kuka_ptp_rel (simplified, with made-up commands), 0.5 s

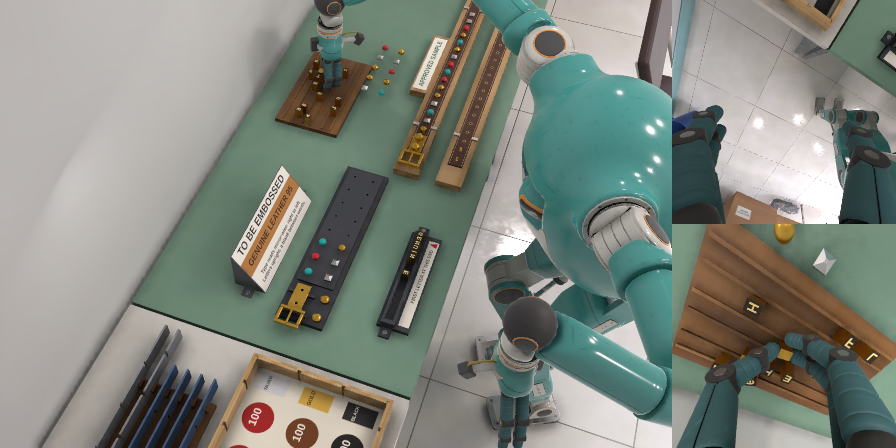R joints 112 94 -99 86 108 -71 -88, 522 -476 35, 2 4 -100, -16 99 4, 7, tips 0 -13 145, 12 9 146, -12 13 147. L joints -22 95 79 109 -72 115 -66, 330 480 234, 0 0 -100, 0 -100 0, 126, tips 0 75 145, 12 -74 147, -12 -74 147. Torso joints 367. Base. Camera 634 978 1394, -5 -60 -80, -100 9 0

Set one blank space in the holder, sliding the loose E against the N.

R: PTP_REL {A1 1.16, A2 0.75, A3 1.03, A4 0.15, A5 -0.05, A6 -2.26, A7 0.06}
R: GRIP(0.0)
